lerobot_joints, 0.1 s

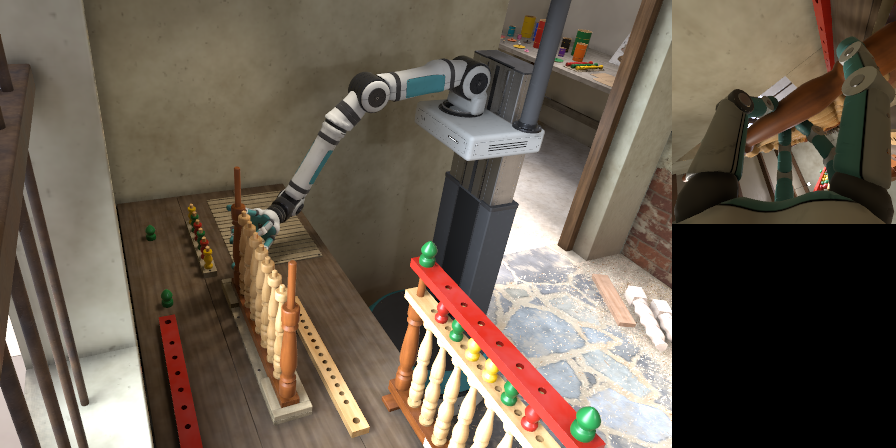R joints -3 87 63 -42 -64 -69, 846 195 168, 76 64 -4, -64 77 3, 30, tips 0 -25 147, 88 -29 145, 13 19 146, -12 18 146, -100 -33 140. Torso joints 866. Base. Camera 1140 1407 1004, -36 -77 -52, -92 38 7
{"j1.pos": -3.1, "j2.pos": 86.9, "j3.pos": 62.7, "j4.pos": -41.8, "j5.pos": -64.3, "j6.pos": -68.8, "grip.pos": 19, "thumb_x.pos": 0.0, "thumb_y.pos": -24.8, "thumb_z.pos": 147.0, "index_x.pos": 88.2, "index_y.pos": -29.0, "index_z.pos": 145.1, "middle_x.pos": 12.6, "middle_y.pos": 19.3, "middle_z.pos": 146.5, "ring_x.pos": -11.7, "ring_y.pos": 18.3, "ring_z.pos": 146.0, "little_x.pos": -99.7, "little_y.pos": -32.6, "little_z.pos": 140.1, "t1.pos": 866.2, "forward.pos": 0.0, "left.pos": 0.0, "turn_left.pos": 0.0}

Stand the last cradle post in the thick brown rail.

{"j1.pos": -3.1, "j2.pos": 86.9, "j3.pos": 62.7, "j4.pos": -41.8, "j5.pos": -64.3, "j6.pos": -68.8, "grip.pos": 19, "thumb_x.pos": 0.0, "thumb_y.pos": -24.1, "thumb_z.pos": 146.5, "index_x.pos": 89.0, "index_y.pos": -29.4, "index_z.pos": 144.8, "middle_x.pos": 13.6, "middle_y.pos": 19.1, "middle_z.pos": 146.3, "ring_x.pos": -12.5, "ring_y.pos": 18.1, "ring_z.pos": 145.8, "little_x.pos": -99.8, "little_y.pos": -32.4, "little_z.pos": 140.3, "t1.pos": 866.1, "forward.pos": 0.0, "left.pos": -0.1, "turn_left.pos": 0.0}
